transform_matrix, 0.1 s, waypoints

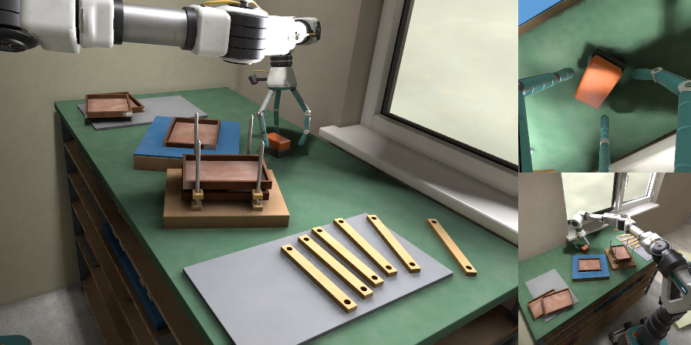R 383 -757 834, -21 -8 -98, 51 -86 -4, 96, tips 0 -58 199, 46 27 199, -45 26 200. Base. Camera -730 -481 1290, 88 -17 -44, -15 -98 8
matrix: 0.833 0.513 -0.207 0.383 0.509 -0.857 -0.075 -0.757 -0.216 -0.043 -0.976 0.834; gripper: 0.096; thumb: 0.000 -0.058 0.199; index: 0.046 0.027 0.199; middle: -0.045 0.026 0.200
base: 0.000 0.000 0.000

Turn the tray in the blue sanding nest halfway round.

matrix: 0.833 0.514 -0.203 0.383 0.509 -0.857 -0.078 -0.757 -0.214 -0.039 -0.976 0.834; gripper: 0.094; thumb: 0.000 -0.054 0.199
